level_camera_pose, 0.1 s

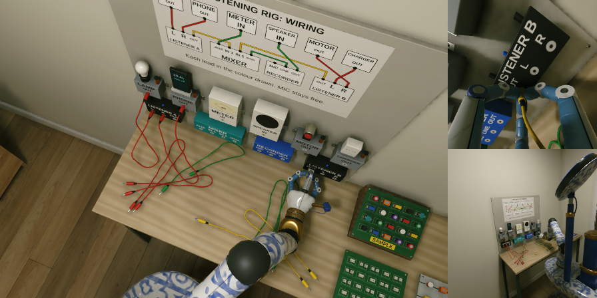R 301 1173 398, 37 7 92, -3 100 -6, 7, tips 0 -11 131, 9 6 130, -11 5 131. Base. Camera 1282, 1 93 38, 100 -1 0
R575793349537507592497600494007t500500500i500500500m500500500 B500500500

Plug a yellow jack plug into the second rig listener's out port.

R575793349537507593497600494000t500507496i491495494m510495494
